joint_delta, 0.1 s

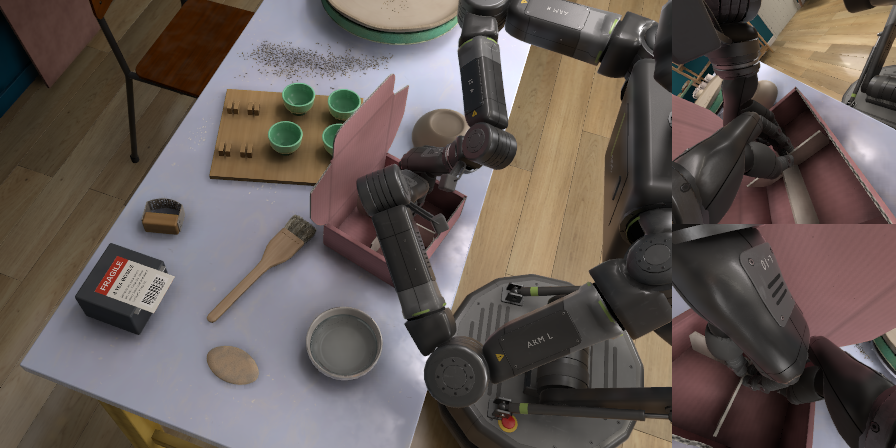R joints 98 17 -104 121 48 -97 132, 430 -12 51, 6 12 -99, 92 -38 1, 0, tips 14 39 124, 24 52 125, 6 52 125, -10 42 56, -22 42 51. L joints 61 28 -48 102 87 -89 -51, 432 47 63, 5 -2 -100, 35 94 0, 0, tips 15 -40 124, 23 -53 125, 8 -52 126, -10 -40 59, -21 -40 53. Torso joints 191. Base. Camera 425 784 1114, 10 -54 -83, -97 -24 4

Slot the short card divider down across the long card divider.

Rr500501500l500500500 L498500498499498500499500t500500500m500500500r500500500 B500500500
